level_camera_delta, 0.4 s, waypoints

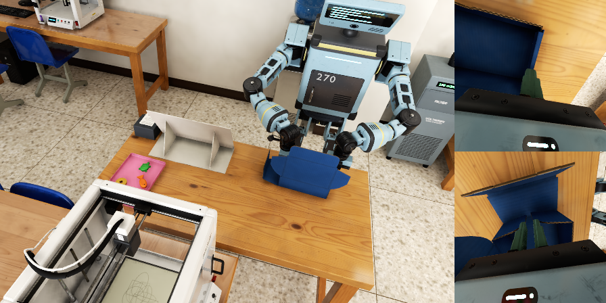R 338 1142 1122, 0 100 5, 31 -4 95, 15. L 569 1119 1046, -1 100 0, 95 1 -31, 0. Base. Camera 1219, 4 69 72, 100 -6 0

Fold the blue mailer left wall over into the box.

R500510500501500500502 L501524500500500500501 B500500500
